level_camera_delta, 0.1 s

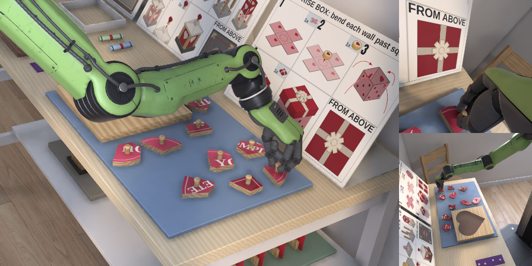R 225 756 1088, 0 100 0, 90 0 -44, 5, tips 15 37 124, 24 56 125, 6 57 125, -10 41 61. Base. Camera 795, 5 54 84, 100 -9 0

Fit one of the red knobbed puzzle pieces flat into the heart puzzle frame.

R500487501500504500495t500504499i500499499m500498499r500500500 B500500500
